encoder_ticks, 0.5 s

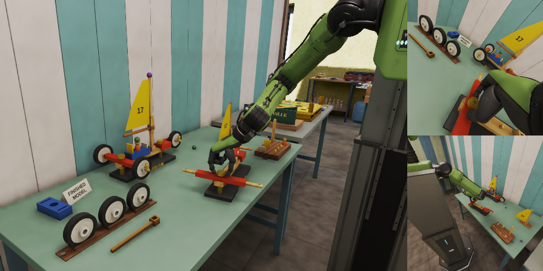R joints -33 45 116 -76 94, 278 -428 98, -1 1 -100, 40 -92 -1, 20, tips 15 22 124, 15 71 126, 7 43 74, -10 40 66. Torso joints 799. Base. Camera 915 113 493, -68 -67 -31, -71 70 3
1670,2557,3366,1180,3119,20,15,22,124,15,71,126,7,43,74,-10,40,66,799,0,0,2048

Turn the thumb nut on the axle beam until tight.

1599,2625,3367,1330,3062,21,15,22,125,15,71,126,7,43,75,-10,40,67,799,0,0,2048
